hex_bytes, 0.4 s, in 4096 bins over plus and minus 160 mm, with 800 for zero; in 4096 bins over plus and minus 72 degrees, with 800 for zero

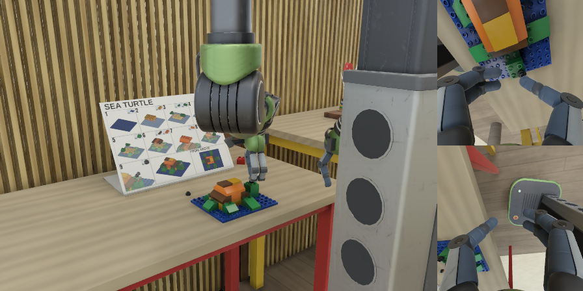R 309 361 888, 0 100 -1, 56 -1 -83, 42, tips 0 -30 145, 12 30 147, -12 29 146. L 96 372 973, 0 100 0, -17 0 99, 27, tips 0 23 130, 12 -21 131, -12 -21 130. Base. Camera 438, 0 27 96, 100 1 0

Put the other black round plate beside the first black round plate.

800800800800800800A908008008008008008008008008008B08387468008007B9C93800800800800800800800800800800800800
